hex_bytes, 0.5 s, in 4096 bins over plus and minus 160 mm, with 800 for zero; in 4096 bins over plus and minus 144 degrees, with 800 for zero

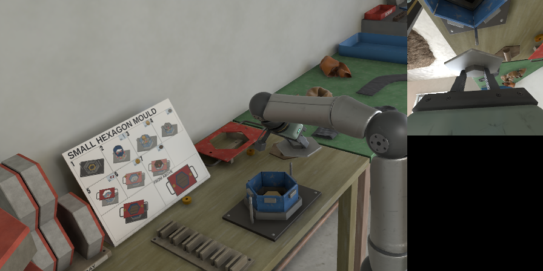R 205 693 1219, 47 77 44, -68 0 73, 42. Base. Camera 1660, -5 46 88, 99 11 0

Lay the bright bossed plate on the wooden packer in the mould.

C8C7FC5117D28037C9B6E800800800
